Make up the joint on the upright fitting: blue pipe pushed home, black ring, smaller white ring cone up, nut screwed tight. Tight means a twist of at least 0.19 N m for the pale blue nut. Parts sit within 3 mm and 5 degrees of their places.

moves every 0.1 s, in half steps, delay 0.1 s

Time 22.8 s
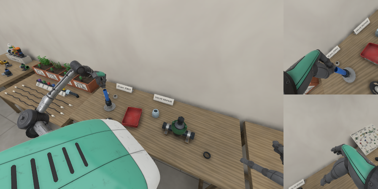C543 R594607290480536591591471531096t515488623i521606624m504606625r487607622l472604602e562671199 L433634412500600500447501415000t514459624i523452625m506451624r490458560l478460554e367625338

Lt502486495r500500499
Lt502488496i499503498m500504498r500500497l500499498
Lt501491497i500499500m499503498r500500498l500500498
Lt500504501i502485504m499507492l500500499
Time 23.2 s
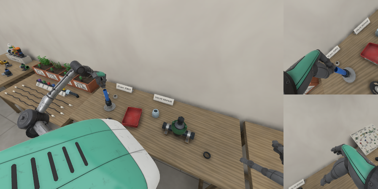C543 R594607290480536591591471531096t515488623i521606624m504606625r487607622l472604602e562671199 L433634412500600500447500415000t514458624i523453624m506452624r490458560l479460554e367625338

Lt500526504i501467505m498512475r500500502l500500501
Lt498540502i496450501m499508459r500502503l500500502
Lt497542499i494455496m500500460r500501506l500501503
Lt501532496i493472495m501493476l500500503
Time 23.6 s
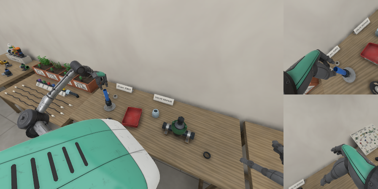C543 R594607290480536591591471531096t515488623i521606624m504606625r487607622l472604602e562671199 L433634412500600500447500415021t514479628i524424630m504463600r490459560l478459554e367625338

Lt502520496i495487496r500500504l500500503
Lm501498497l500500502
Lt501504499i498497499
L506494493t500495501i498505501m501500499l501501502
